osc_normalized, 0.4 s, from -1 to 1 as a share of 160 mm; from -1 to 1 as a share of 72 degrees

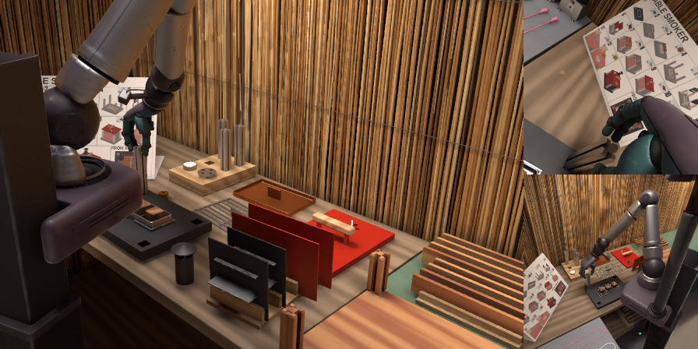R 425 121 156, 2 1 -100, 33 94 2, 34, tips 15 22 125, 23 71 126, 6 72 126, -10 40 66, -22 39 59. Base. Camera -674 -709 654, 84 38 -39, 41 -91 2

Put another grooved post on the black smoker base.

[0.193, -0.043, 0.234, -0.010, -0.026, 0.000, 0.29, 0.000, 0.000, 0.000, 0.000, 0.000, 0.000, 0.000, 0.000, 0.000, 0.000, 0.000, 0.000, 0.000, 0.000, 0.000, 0.000, 0.000, 0.000]
